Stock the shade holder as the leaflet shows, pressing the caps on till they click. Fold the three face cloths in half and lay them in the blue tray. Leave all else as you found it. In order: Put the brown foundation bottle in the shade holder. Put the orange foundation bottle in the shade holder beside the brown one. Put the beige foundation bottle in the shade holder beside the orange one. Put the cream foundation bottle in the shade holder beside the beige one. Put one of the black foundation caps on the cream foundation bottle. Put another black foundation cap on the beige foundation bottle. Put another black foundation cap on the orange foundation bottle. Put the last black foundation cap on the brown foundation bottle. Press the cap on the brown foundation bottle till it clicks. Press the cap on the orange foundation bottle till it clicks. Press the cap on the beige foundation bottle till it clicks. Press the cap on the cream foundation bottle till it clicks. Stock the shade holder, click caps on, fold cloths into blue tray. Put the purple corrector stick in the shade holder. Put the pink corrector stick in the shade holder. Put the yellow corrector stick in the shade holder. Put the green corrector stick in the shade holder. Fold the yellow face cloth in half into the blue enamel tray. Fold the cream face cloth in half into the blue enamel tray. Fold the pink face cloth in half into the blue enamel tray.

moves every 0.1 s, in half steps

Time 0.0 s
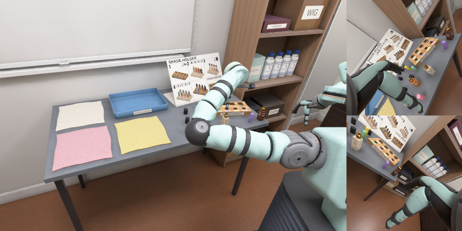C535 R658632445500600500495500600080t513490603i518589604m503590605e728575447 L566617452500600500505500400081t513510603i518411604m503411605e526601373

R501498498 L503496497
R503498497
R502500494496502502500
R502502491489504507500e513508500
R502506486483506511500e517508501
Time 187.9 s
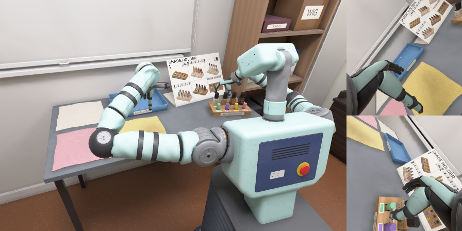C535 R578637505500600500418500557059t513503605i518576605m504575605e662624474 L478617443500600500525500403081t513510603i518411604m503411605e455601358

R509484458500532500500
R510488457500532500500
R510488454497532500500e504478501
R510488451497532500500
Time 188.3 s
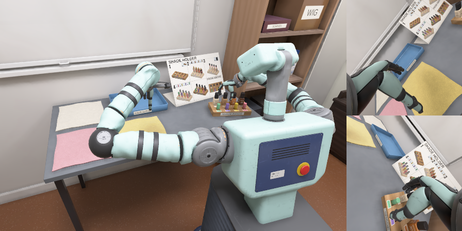C535 R580634496500600500434500575059t513503605i518576605m504575605e665618474 L478617444500600500525500403081t513510603i518411604m503411605e455601358

R509488452498530499500
R510488454500530500500
R509488455500530500500
R508490460497528500500
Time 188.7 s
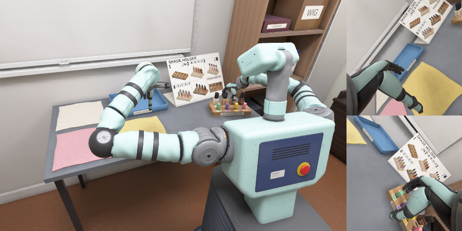C535 R582632486500600501453499588059t513503605i518576605m504575605e665608474 L478617443500600500525500403081t513510603i518411604m503411605e455601358

R508490465497524500500
R507490470500520500500
R506492474500518500500
R505494478498514499500
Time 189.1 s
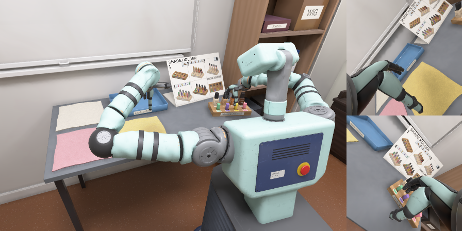C535 R583631479500600500469500595059t513503605i518576605m504575605e663599475 L478617443500600500525500403081t513510603i518411604m503411605e455601358

R504494483498510499500
R504494485500508500500
hold
hold
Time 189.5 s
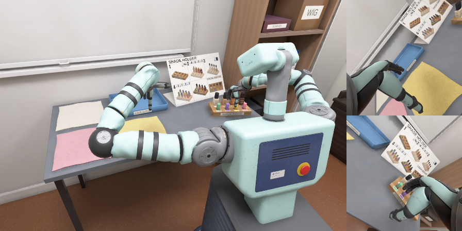C535 R584631477500600500475500597059t513503605i518576605m504575605e661595474 L478617443500600500525500403081t513510603i518411604m503411605e455601358

hold
B501503501
B503510503
B507520505
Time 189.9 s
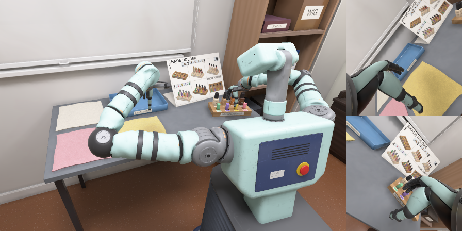C535 R582631477500600500474500597059t513503605i518576605m504575605e659595475 L477616443500600500525500403081t513510603i518411604m503411605e453601357

B510531508
B513540510
B515548512
B517555514
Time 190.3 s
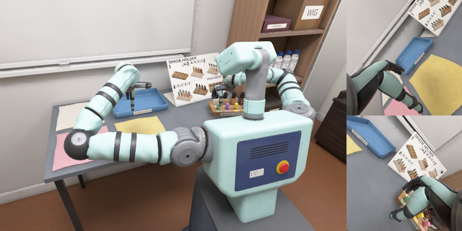C535 R560631477500600500471500596059t513503605i518576605m504575605e637595478 L456617441500600500528500404081t513510603i518411604m503411605e436601354

B519559515
B520561516
B519561516
B518560515
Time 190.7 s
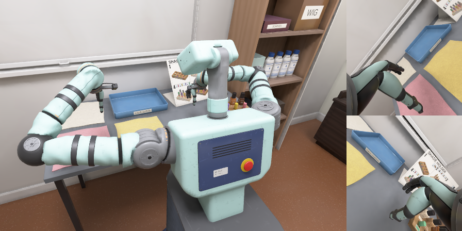C535 R530631477500600500467500594059t513503605i518576605m504575605e604595481 L427617436500600500532500405081t513510603i518411604m503411605e408601348

B518557515
B517552514
B514544511
B511535509
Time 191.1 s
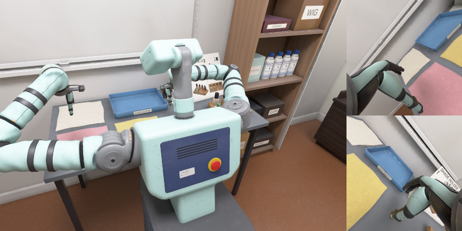C535 R499631475501600500463500593059t513503605i518576605m504575605e575595482 L398617429500600500536500407081t513510603i518411604m503411605e384601341

B508526507
B505516504
hold
hold
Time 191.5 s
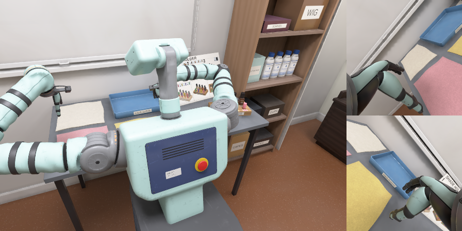C535 R487631474500600500461500592059t513503605i518576605m504575605e565595482 L387617426500600500538500407081t513510603i518411604m503411605e377600339

hold
hold
hold
hold
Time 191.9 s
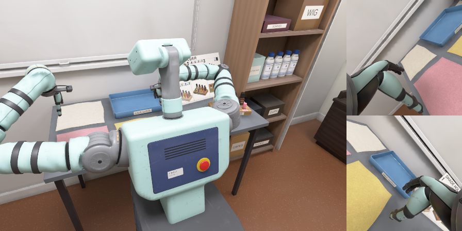C535 R488631474500600500461500592059t513503605i518576605m504575605e565595482 L387617427500600500538500408081t513510603i518411604m503411605e377601339

hold
hold
hold
Le495514509
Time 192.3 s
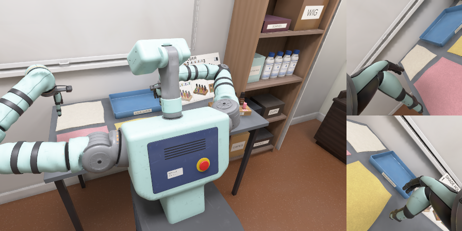C535 R488631474500600500461500592059t513503605i518576605m504575605e565595482 L388617427500600500538500407081t513510603i518411604m503411605e377601339

Le491528516
Le492526522
R501498498 L504498498t500498501i500502501m500503500e495526519
R503502497 L514504502t500492501i500508501m500508500e497512516
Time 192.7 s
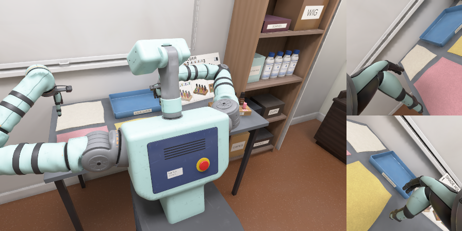C535 R487631474500600500461500592059t513503605i518576605m504575605e565595482 L388617427500600500538500407081t513510603i518411604m503411605e375607342

R504506495 L525510508t500489501i500511501m500512500e498496512
R505510494 L533514510t500494500i500507500m500510500
R505514494 L541520514t500496500i500504500m500505500
R504516493 L548524517t500496500i500502500
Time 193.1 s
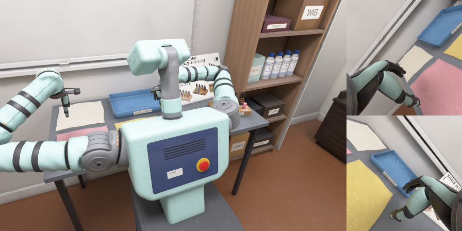C535 R488633473500600500462500592059t513503605i518576605m504575605e565597483 L394621429500600500538500408065t513500604i518422605m503423605e375604344

R504520493 L556530521t500484501i500510501m500505500e503450518
R504524493 L564534523t500496500i500501500m500501500e500454531
R505526491 L567538523t500488500i500507500m500505500e491498558
R505526491 L570540525t500506499i500497499m500499500e485550586
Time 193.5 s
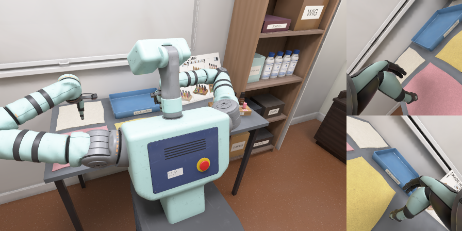C535 R488639471500600500462500592059t513503605i518576605m504575605e564600483 L407629435499600499538500408052t513491605i518427606m504426605e375597352

R504526493 L572540529
R505526491 L572540529
R505526491 L575538526
R505524491 L575538526
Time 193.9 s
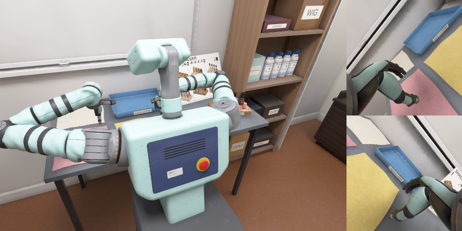C535 R489645470500600500461500592059t513503605i518576605m504575605e564605483 L420638441500600500538500408059t513496604i518425605m504425605e374609374

R503524490 L572540526
R502524491 L570542525
R504528493 L567546525e537550581
R505536491 L556552521e535558561
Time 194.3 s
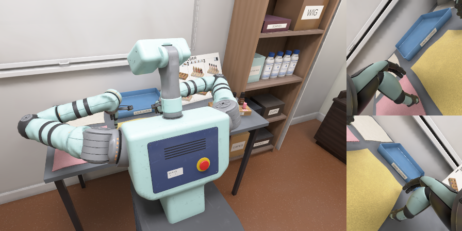C535 R489651469500600500462500592059t513503605i518576605m504575605e564609483 L436648447500600500538500408059t513497604i518425605m504425605e380617394

R503546490 L542556512e530558536
R501550493 L525556505e519558511
R501548496 L510552501e512554492
R501542496 L504546498
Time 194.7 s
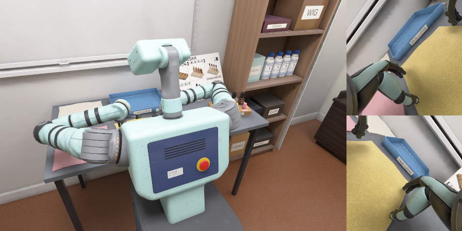C535 R490664468500600500461500592059t513503605i518576605m504575605e564619482 L444662450500600500538500408060t513497604i518425605m504425605e385629398

R501532496 L501536498
R501524498 L501528498
R501516498 L501518498
R501508498 L501510498
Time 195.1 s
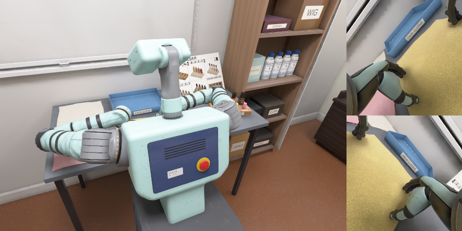C535 R490670467500600500461500592059t513503605i518576605m504575605e564624481 L444669450500600500538500408060t513497604i518425605m504425605e386635396

hold
R501500498 L501500498
hold
hold
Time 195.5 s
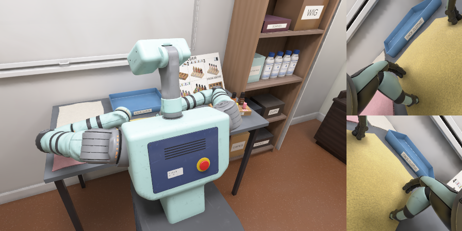C535 R490671468500600500461500592059t513503605i518576605m504575605e565624481 L444670450500600500538500408060t513497604i518425605m504425605e386636395

Lm500499500
hold
hold
Rt500499499
hold
L501496496
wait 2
L501496498
Rt500500501m499501501
Rt500505500i500496500m499498500 Lt500496500i500504500m500503500
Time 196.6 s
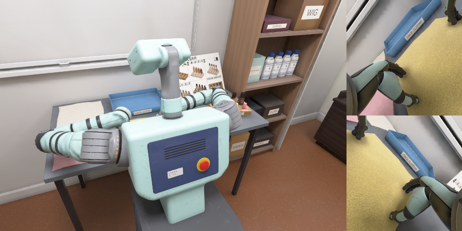C535 R490671468500600500461500592060t513502604i518576605m504575605e565624481 L444670450500600500538500408060t513497604i518425605m504424605e386635395

R500498497t500506500i500494500m500495500 Lt500493500i500506500m500505500
R500500497i500494500 Li500506500m500505500
Rt500506500i500494500m500495500 Lt500494500i500505500m500505500
Rt500506500i500494500m500495500 Lt500495500i500505500m500505500
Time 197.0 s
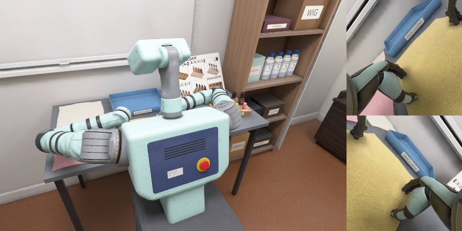C535 R489671468500600500461500592050t513508604i518570605m503572605e564625481 L444670450500600500538500408048t513490604i518431605m504429605e386635395

Rm500495500 Lt500496500i500505500m500505500
Rt500505500i500495500m500495500 Lt500496500i500505500m500505500
Ri500495500m500495500 Lt500496500i500505500m500505500
Rt500505500i500495500m500495500 Lt500496500i500505500m500505500
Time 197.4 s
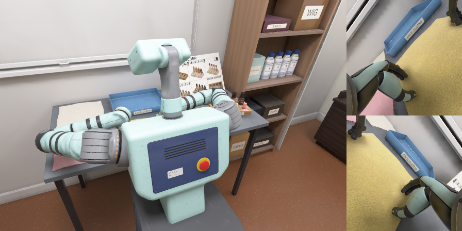C535 R489671468500600500461500592041t513512604i518565605m503568605e564625481 L444670450500600500538500408037t513485604i518437605m504434605e386635395

Ri500495500m500495500 Lt500497500i500504500m500505500
Rt500504500i500495500m500495500 Lt500497500i500504500m500505500
Rt500504500i500495500m500494500 Lt500497500i500504500m500505500
Rt500504500i500495500m500494500 Lt500496500i500504500m500505500
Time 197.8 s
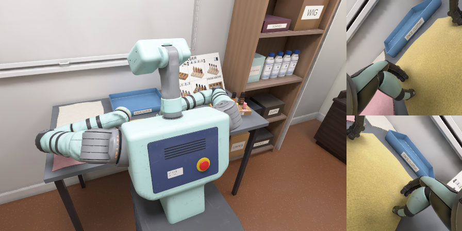C535 R489671468500600500461500592034t513515604i518561606m503564606e564625481 L444670450500600500538500408028t513482604i518443605m504440606e386635395

Rt500504500i500494500m500494500 Lt500496500i500505500m500506500
Rt500504500i500494500m500494499 Lt500496500i500505500m500506500
Rt500505500i500493499m500494499 Lt500496500i500505500m500506499
Rt500505500i500492499m500494499 Lt500496500i500505500m500506499
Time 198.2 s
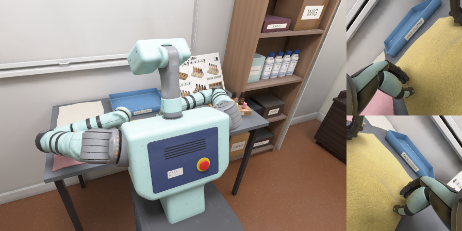C535 R489671468500600500461500592027t513517605i518557606m503558605e564624481 L444670450500600500538500408018t513477604i518448605m504447605e386635395

Rt500505500m500495500 Lt499496500i500505500m500505500
Rt500506500i500494500m500495500 Lt499496500i500505500m500505500
Rt500506500i500494500m500495500 Lt500496500i500506500m500505500
Rt500507500i500498500m500495500 Lt500495500i500506500m500505500
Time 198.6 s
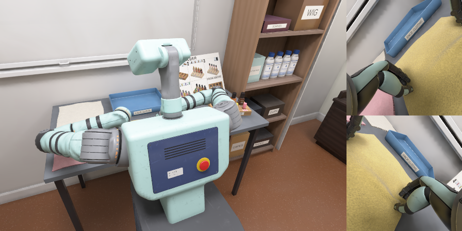C535 R489671468500600500461500592018t513522605i518552606m503553606e564624481 L444670450500600500538500408007t513473604i518454606m504453605e386635395

Rt500507500m500494500 Lt500495500i500506499m500505500
Rt500508500i500499499m500494500 Lt500495500i500506498m500505500
Rt500509499m500493499 Lt500495500m500505500
Rt500510499m500493499 Lt500495500i500503499m500505500
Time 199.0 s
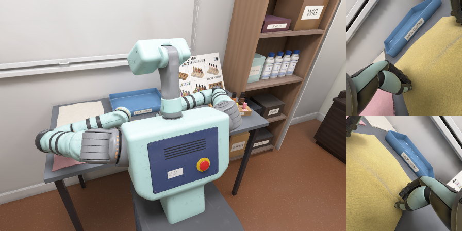C535 R489670467500600500461500592010t513526606i518551606m503548606e564624481 L444670450500600500538500408000t513468605i518460605m504459606e386635395

Rt500506498i500498499m500497498 Lt500494500
Rt501513496i500493498m500495498 Lt500493499
Rt502521492i499488496m501493496 Lt500492499
Rt502525490i499486495m501491496 Lt501489496i499506498m500504498
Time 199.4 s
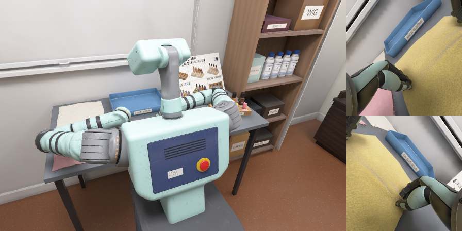C535 R489671467500600500461500592005t513529605i518549605m503546606e564624481 L444670450500600500538500408000t512466606i518459605m504461606e386635395

Lt502482492i498511495m500507496
Lt503475489i497516492m501508495
Lt503476491
L503494497t503490497i499502499m501498499
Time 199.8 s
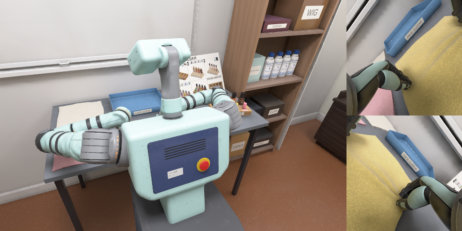C535 R489671467500600500461500592002t513531605i518547605m504546606e564624481 L444670450500600500538500408000t511461604i518461604m502462605e386635395

L504490495t502517502i501482503m500479502
L505490497t502531501i500471502m499465501
L504490498t501535500i501469500m500472500
L501492498t500523498i499479498m502485498
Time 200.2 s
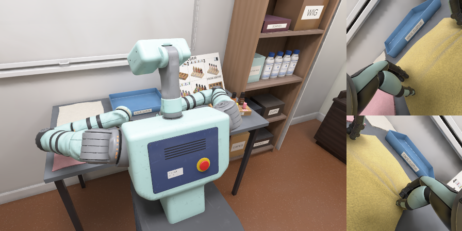C535 R489671467500600500461500592002t513531605i518547605m504546606e564624481 L444669450500600500538500408040t513486606i519434607m502432607e386634396

L501494498m502492498
hold
hold
Lm500499500
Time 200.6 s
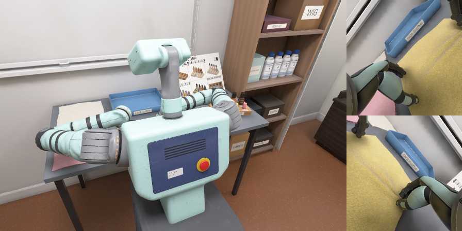C535 R489671467500600500461500592002t513531605i518547605m504546606e564624481 L444668450500600500538500408059t512496604i518425605m503425605e386634396

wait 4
L501498498
L501500498
L501502498
L501504498
L501504498
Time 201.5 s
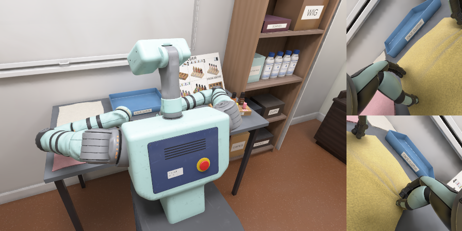C535 R489671467500600500461500592002t513531605i518547605m504546606e564624481 L444669450500600500538500408060t512497604i518425605m503425605e386635396

L501502498
L501502498
L501502498
L501502498
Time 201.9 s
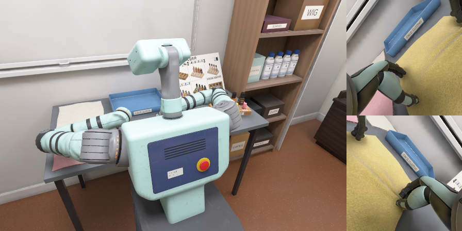C535 R489671467500600500461500592002t513531605i518547605m504546606e564624481 L444671450500600500538500408060t512497604i518425605m503425605e386636396

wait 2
L501500498
hold
Lt501501500
Lm500500501
Lt500496500i500503500m500503500
Lt500494500i500505500m500505500
Li500505500
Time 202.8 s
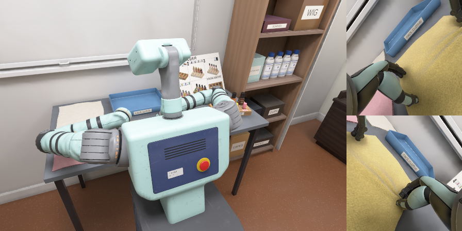C535 R489671467500600500461500592002t513531605i518547605m504546606e564624481 L444671450500600500538500408057t512495604i518426605m503425605e386636395

Lt500494500i500505500m500505500
Lt500494500i500505500m500505500
Li500505500m500505500
Lt500495500i500505500m500505500
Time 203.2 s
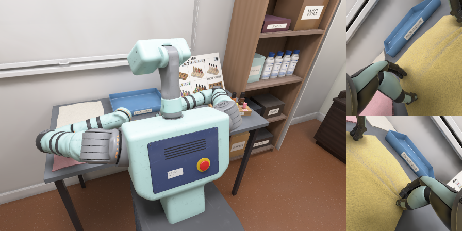C535 R489671467500600500461500592002t513531605i518547605m504546606e564624481 L444671450500600500538500408050t513491604i518431605m503428605e386636395

Lt500495500i500505500m500505500
Li500505500m500505500
Lt500495500i500505500m500505500
Li500505500m500505500
Li500505500m500505500
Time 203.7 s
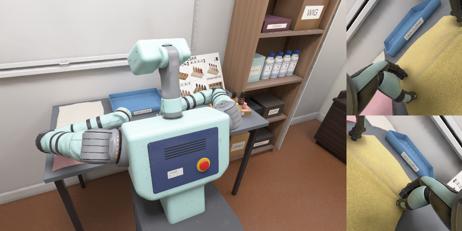C535 R489671467500600500461500592002t513531605i518547605m504546606e564624481 L444671450500600500538500408042t512488604i518436605m503431605e386636395

Lt500496500i500505500m500505500
Lt500495500i500506500m500505500
Li500506500m500506500
Lt500495500i500506500
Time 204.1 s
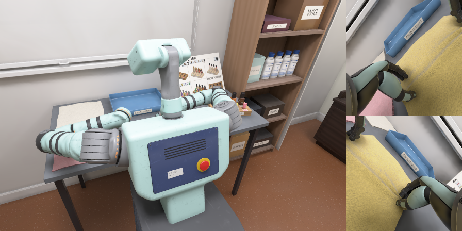C535 R489671467500600500461500592002t513531605i518547605m504546606e564624481 L444671450500600500538500408036t512486605i518440606m503435606e386636395

Lt500495500i500507500m500506500
Lt500495500i500508500m500506500
Lt500494500i500509499m500506499
L503502497t500494500i500505499m500507499
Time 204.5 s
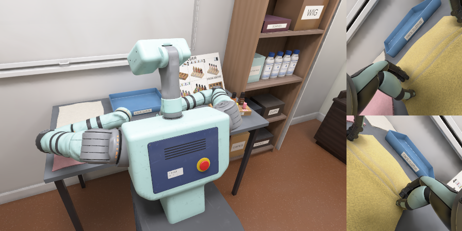C535 R489671467500600500461500592002t513531605i518547605m504546606e564624481 L444671450500600500538500408029t513483605i518444607m503439606e386636395

Lt500494500m500506500
Lt500493500m500505500
Lt500492499m500506499
Lt500492499m500507499
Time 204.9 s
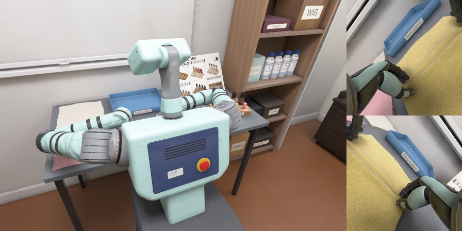C535 R489671467500600500461500592002t513531605i518547605m504546606e564624481 L444671450500600500538500408023t512480605i518445606m503444606e386636396

L501502498t500497499m500506499
Lm500506499
Lm500506499
Lm500506500
Lm500506500
Lt501493499i499505499m500503499
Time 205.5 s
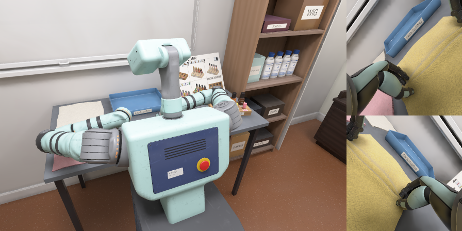C535 R489671467500600500461500592002t513531605i518547605m504546606e564624481 L444671450500600500538500408019t512479605i518446606m503450607e386636396

Lt502485497i499510497m501505497
Lt502479493i499514495m501508495
Lt502480493i500513495m501508496
hold
hold
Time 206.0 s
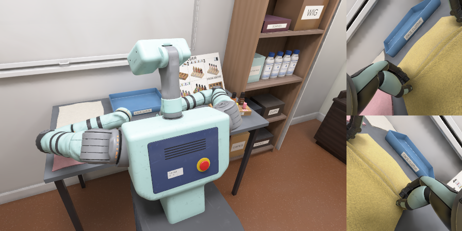C535 R489671467500600500461500592002t513531605i518547605m504546606e564624481 L444671449500600500538500408005t513471603i518453604m504453604e386636395

hold
Lt502484494i499510496m500506498
hold
Lt502483494m500507498
hold
Li498511496
Lm500507497
Lt502482493
Lm500507497
hold
hold
hold
hold
Li499511496
hold
Lt502481493
Li500511495m500507497
Lm500508497
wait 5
R501494498 L500494497
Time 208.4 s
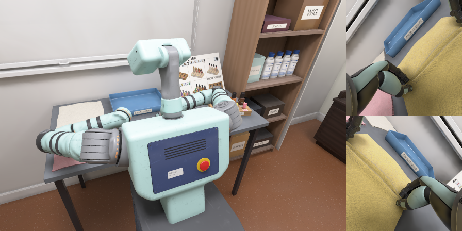C535 R489671467500600500461500592002t513531605i518547605m504546606e564624481 L444671450500600500538500408005t512471604i516454604m503454605e386636396

R501486498 L500486497
R501478498 L501478498i500512495
R501470498 L503472497
R501466498 L501466498t502480492
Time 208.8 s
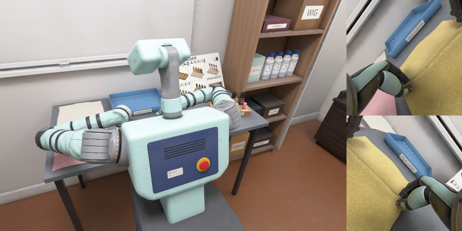C535 R490668467500600500461500592002t513531605i518547605m504545606e564621482 L444668450500600500538500407005t512472604i516454604m503454605e386633397

R501462498 L501462498
R500456497e497476503 L501456498
R500452497 L501452498
R501450498500502500500 L501448498
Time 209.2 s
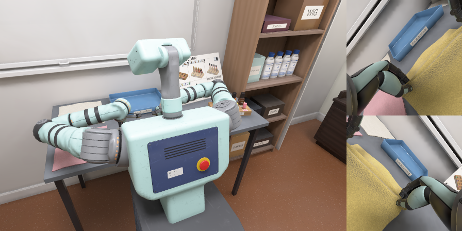C535 R489659467500600500461500592002t513531605i518547605m504545606e563614483 L444659450500600500538500408005t512472604i516455605m503454605e385625400

R501446498 L501446498
R500446500 L500446500e498462512
R500448506 L499446504e501466511
R499448510502500501500 L499448510502500501500e502468510
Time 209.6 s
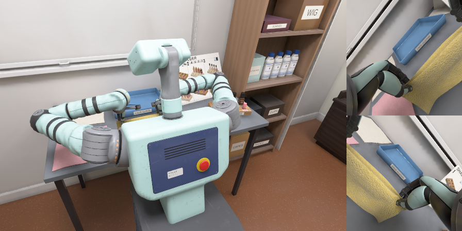C535 R489647468500600500462500593002t513531605i518547605m504546606e563605483 L444647450500600500538500408005t512472604i516455605m503455605e384615402

R498450514506500502500 L500450513506500502500e504472508
R499456517510500503500 L499456517509500505500e504480508
R498462521510500503500 L499462520510500503500e508488509
R498468521510500503500 L499468520510500503500e506496508
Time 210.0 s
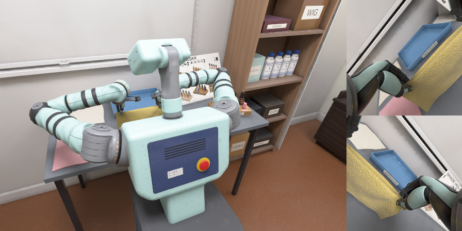C535 R489637473498600506462494592002t513531605i518547605m504546606e565599483 L443637454498600506538506408004t512471604i516454605m503454605e385609404

R499474520509500505500 L499474517507500504500
R499478517507500504500 L498478514507500504500
R500482513506500502500 L498480512506500502500
R499484510504500501500 L498484509504500501500
